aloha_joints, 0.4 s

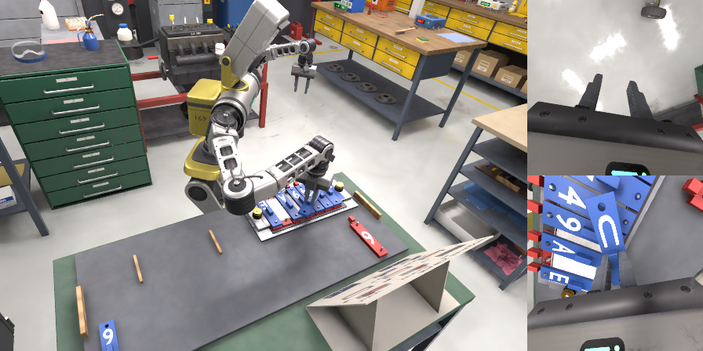R joints 75 68 -67 119 -90 101 -25, 375 -292 110, 1 0 -100, 96 -27 1, 13. L joints 120 97 -95 125 103 -112 -64, 275 399 184, 0 0 -100, -100 10 0, 40. Torso joints 384. Base. Camera 307 -1119 860, -9 77 -63, 98 17 7
[2.093, 1.685, -1.652, 2.184, 1.789, -1.960, -1.124, 0.37, 1.315, 1.194, -1.163, 2.075, -1.579, 1.761, -0.433, 0.12, 0.384, 0.000, 0.000, 0.000]

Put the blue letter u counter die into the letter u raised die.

[2.093, 1.685, -1.652, 2.184, 1.788, -1.960, -1.124, 0.37, 1.254, 1.434, -1.120, 2.351, -1.508, 1.704, -1.118, 0.00, 0.384, 0.000, 0.000, 0.000]
